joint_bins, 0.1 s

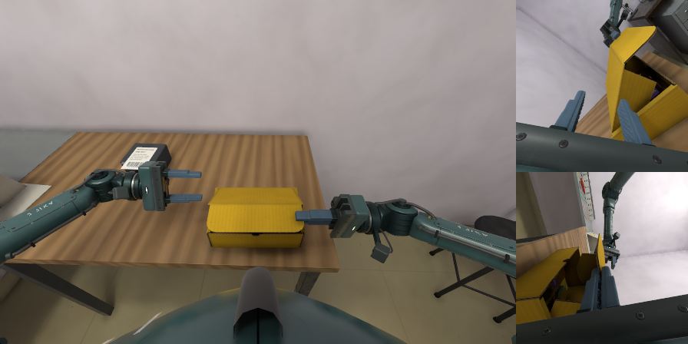R joints 37 62 -68 108 -14 46 -29, 364 -92 153, 0 100 0, -9 0 100, 2. L joints 34 56 -50 92 -29 57 18, 451 151 155, 8 -99 -10, -42 6 -90, 49. Torso joints 401. Base. Head 0 44. Camera 111 0 533, 72 0 -69, 0 -100 0

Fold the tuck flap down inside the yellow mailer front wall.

124 126 133 126 124 129 110 0 140 113 127 109 119 148 111 136 128 128 128 128 128 128
